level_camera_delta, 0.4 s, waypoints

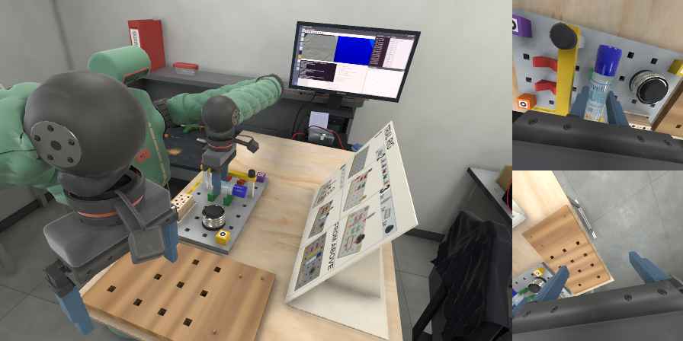R -134 305 220, 0 100 0, -56 0 -83, 110. L -71 439 632, 0 100 0, -32 0 -95, 31. Base. Camera 1581, 3 52 85, 100 -6 0

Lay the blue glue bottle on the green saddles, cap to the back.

R500500500500500500500 L501510500499501500489 B500500500
